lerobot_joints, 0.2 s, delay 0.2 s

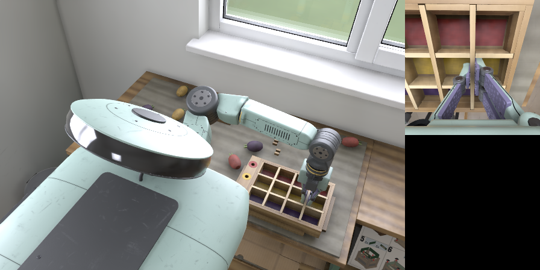R joints -21 110 82 115 69 89 -96, 551 -274 44, 0 0 -100, 1 -100 0, 6. Torso joints 562. Base. Camera -219 -288 1014, 64 31 -70, 44 -90 0
{"j1.pos": -20.8, "j2.pos": 109.5, "j3.pos": 81.9, "j4.pos": 115.4, "j5.pos": 69.0, "j6.pos": 88.6, "j7.pos": -96.3, "grip.pos": 5, "t1.pos": 562.4, "forward.pos": 0.0, "left.pos": 0.0, "turn_left.pos": 0.0}

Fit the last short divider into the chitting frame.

{"j1.pos": -20.9, "j2.pos": 109.5, "j3.pos": 82.1, "j4.pos": 115.5, "j5.pos": 69.1, "j6.pos": 88.5, "j7.pos": -96.4, "grip.pos": 37, "t1.pos": 562.2, "forward.pos": -0.1, "left.pos": 0.0, "turn_left.pos": 0.0}
